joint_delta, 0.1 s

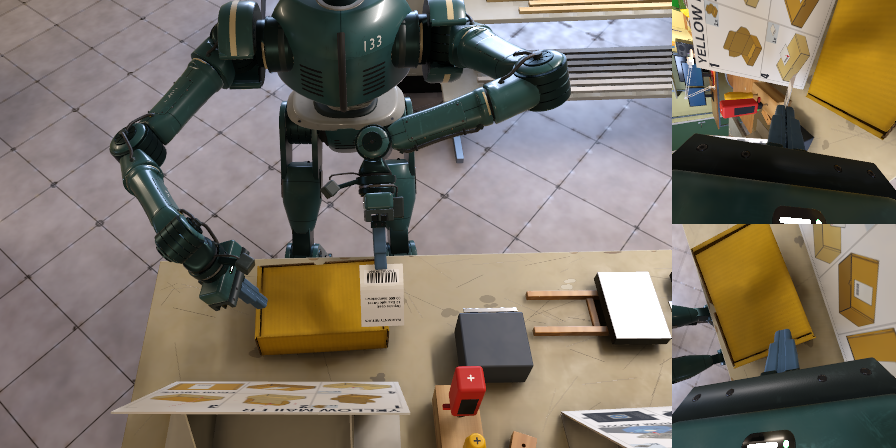R joints 78 37 -66 72 -82 83 -50, 578 -160 132, 6 49 -87, 99 -13 0, 0. L joints 113 24 -110 112 -128 75 9, 544 62 200, 79 3 -61, -61 -1 -79, 0. Torso joints 342. Base. Camera 1124 22 1090, -60 -3 -80, 0 100 -4

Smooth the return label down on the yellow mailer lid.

R500500500500500500500500 L488412525457516538530499 B500500500
